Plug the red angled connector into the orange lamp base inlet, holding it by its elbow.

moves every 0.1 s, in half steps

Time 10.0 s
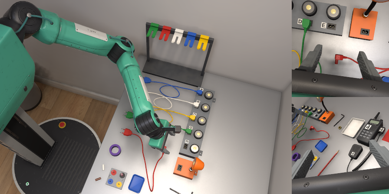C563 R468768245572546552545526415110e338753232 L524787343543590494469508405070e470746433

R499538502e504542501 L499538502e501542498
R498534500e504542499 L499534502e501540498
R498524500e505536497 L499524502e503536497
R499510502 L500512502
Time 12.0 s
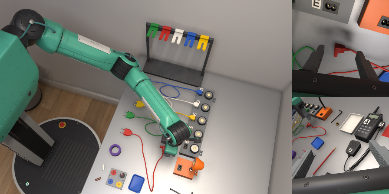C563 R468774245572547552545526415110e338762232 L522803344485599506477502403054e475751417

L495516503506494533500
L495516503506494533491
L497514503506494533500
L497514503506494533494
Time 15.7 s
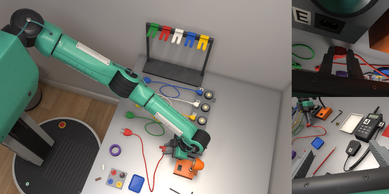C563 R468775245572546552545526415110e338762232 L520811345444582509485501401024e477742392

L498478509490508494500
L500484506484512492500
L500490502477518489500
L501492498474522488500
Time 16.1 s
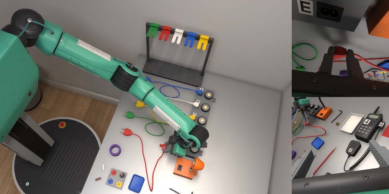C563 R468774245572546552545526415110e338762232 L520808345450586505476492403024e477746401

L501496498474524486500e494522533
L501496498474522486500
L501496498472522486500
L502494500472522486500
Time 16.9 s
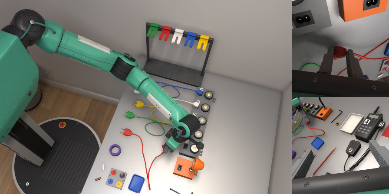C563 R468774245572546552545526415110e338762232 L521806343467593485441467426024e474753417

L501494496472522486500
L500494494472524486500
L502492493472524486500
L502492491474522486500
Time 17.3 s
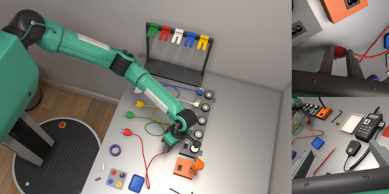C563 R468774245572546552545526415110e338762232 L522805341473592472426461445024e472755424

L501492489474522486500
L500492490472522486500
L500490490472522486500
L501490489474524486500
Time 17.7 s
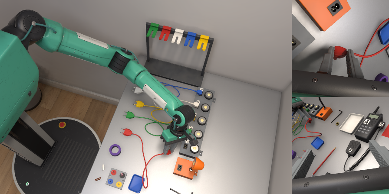C563 R468774245572546552545526415110e338762232 L522803339476588458414461466024e469758428

L501492487474524486500
L501492487472522486500
L499490486472522486500e487514497
L499490486474522486500e490514492
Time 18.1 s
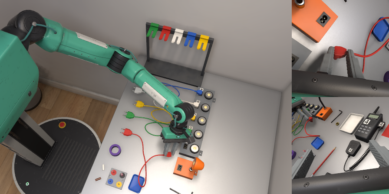C563 R468774245572547552545526415110e338762232 L522802336477581446407466489024e467760429

L500490485474524486500
L500490485474524486500
L498490484472522486500
L496490484472522486500
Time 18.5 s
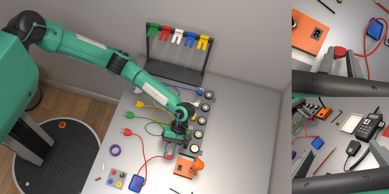C563 R468775245571547552545526415110e338762232 L523800332474572435404476511024e466762428

L499490486474522486500
L499488486474522486500
L499490488476520487500
L498490490479518489500
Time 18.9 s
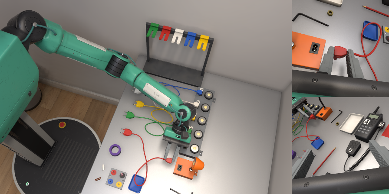C563 R468774245572547552545526415110e338762232 L523799329470562427405489530024e465763426

L498492492484514492500
L499496496490510494500
L498496500495504497500
hold
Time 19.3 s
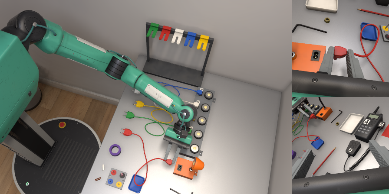C563 R468775245572547552545526415110e338762232 L523798327467557425408496538024e465763424

L499498502
hold
L500498500
L510500498
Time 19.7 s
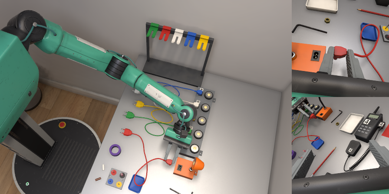C563 R468774245572547552545526415110e338762232 L523798327467557425407496538024e465763424

L523500492500502500500
L540498486
L549500482498502500500
L536504487
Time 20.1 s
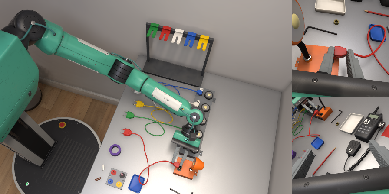C563 R468775245572547552545526415110e338762232 L532798324465556424408496539024e470757415

L517510494
hold
hold
hold
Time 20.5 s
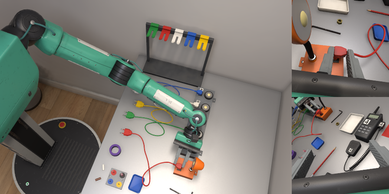C563 R468774245572547552545526415110e338762232 L533800324466556425408496539024e472755412

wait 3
L500498500
hold
L500498500
hold
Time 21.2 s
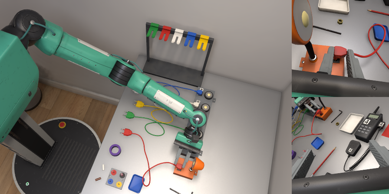C563 R468775245572546552545526415110e338762232 L533800323466556425408496539024e472755411

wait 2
L497498505
L498500507
L497502505
L497506503
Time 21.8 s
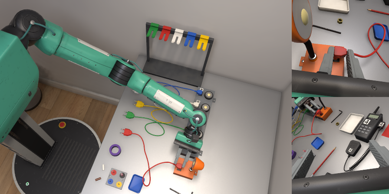C563 R468774245572546552545526415110e338762232 L533800324466556425408496539024e472755411

L497508503
L499508502
hold
hold
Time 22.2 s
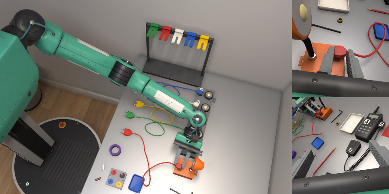C563 R468774245572546552545526415110e338762232 L533801324466555424408496539024e472755411

hold
L498510500
L498518499
L498522499
L496524499
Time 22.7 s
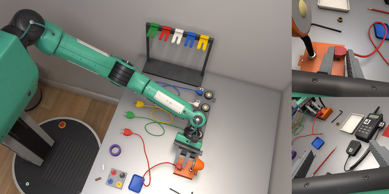C563 R468774245572546552545526415110e338762232 L533802324466555424408497539024e472754410

L495528497
L497532497
hold
hold
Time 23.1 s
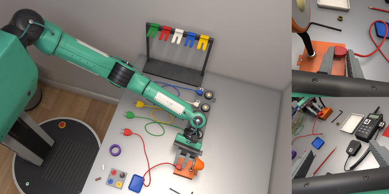C563 R468774245572546552545526415110e338762232 L533804324465554424408497539025e472754408

hold
L498510500
L499500502
L499496502
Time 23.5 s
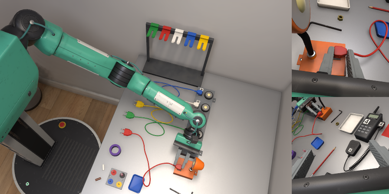C563 R468775245572547552545526415110e338762232 L533804324465555424408496539025e472754409

L498494500
L498494500502500500500
R497496503
hold
hold
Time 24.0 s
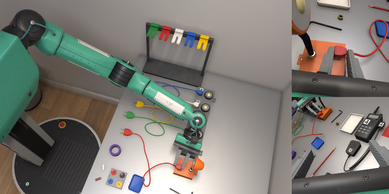C563 R468774245571547552545526415110e338762232 L533804324466556425408496539025e472755410

L498496500498500500516
L499494502
L503488512
L506480523
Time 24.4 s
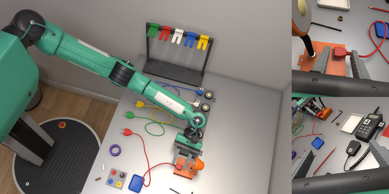C563 R468774245572546552545526415110e338762232 L533803324465556425408496539041e472754410

L512458540
L515438552
L515426558e509490543
L511426553e507490537
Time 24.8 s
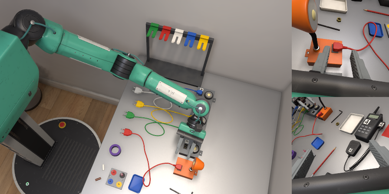C563 R468774245572546552545526415110e338762232 L536791334466556425408496539041e473753419

L508442541
L502462526
L499482513
hold
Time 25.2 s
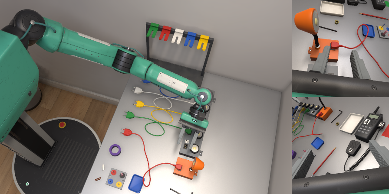C563 R468774245572547552545526415110e338762232 L538783339466556425408496539041e474752425

hold
hold
hold
L496504493501498498460
L496514483503496497500
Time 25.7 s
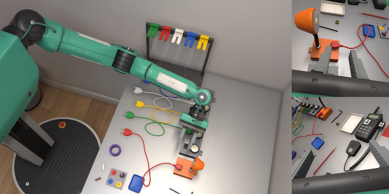C563 R468774245572547552545526415110e338762232 L537784338467557425408497538024e474752425

L490528468507492496500
L489540455511488493500
L484548446512484491500
L486550444512484491500
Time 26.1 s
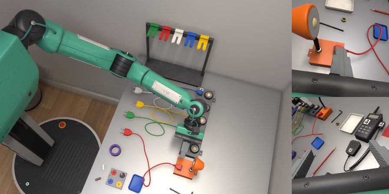C563 R468774245572547552545526415110e338762232 L535793328476564427404498530000e472756422

L489544455508488492500
L490534469505492495500
L494528485
L497520495
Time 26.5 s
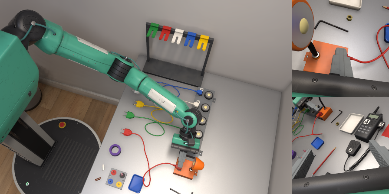C563 R468774245572547552545526415110e338762232 L534800322482567428403500525000e470758418

L498516499
L498514499
L498518500
L497522503
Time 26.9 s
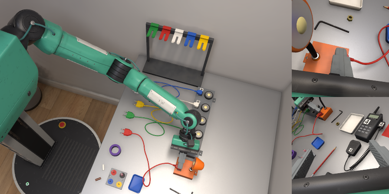C563 R468774245572546552545526415110e338762232 L534801321482566427403501525000e469758416

hold
L497522505
hold
hold
L495512505
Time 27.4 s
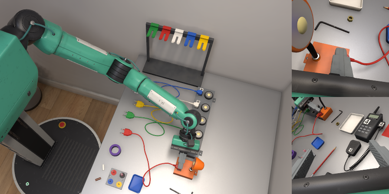C563 R468774245572546552545526415110e338762232 L534801321482566427403501525000e469758416

L496500509504500501510
L500478515502502501507
L504454526499504502523e509490510
L509436545493510506500
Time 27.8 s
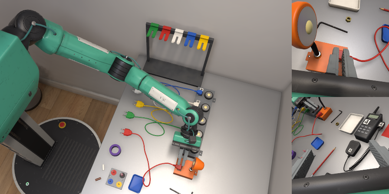C563 R468774245571547552545526415110e338762232 L535795325479565427404499527018e470758419

L510436565488516509528
L513444567488516509500
L510454557489514507505
L508464539491510504500
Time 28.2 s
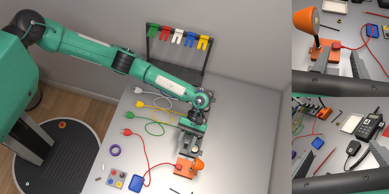C563 R468774245572547552545526415110e338762232 L537785337468558425407497537040e473753424

L502478526495506503500
L499488513499504502500
hold
hold
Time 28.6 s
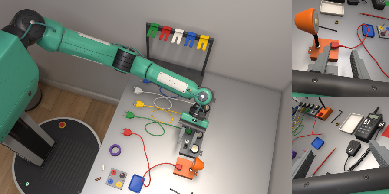C563 R468774245572547552545526415110e338762232 L538783339465556425408496539040e474752425

hold
hold
L499498502
hold
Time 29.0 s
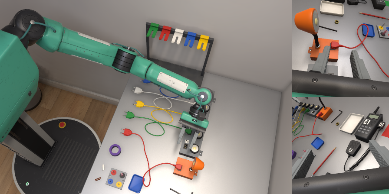C563 R468774245572547552545526415110e338762232 L538783339465556425408496539040e474752425

hold
hold
hold
hold
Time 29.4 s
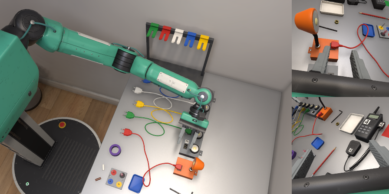C563 R468774245572547552545526415110e338762232 L538783339465556425408496539040e474752425

done
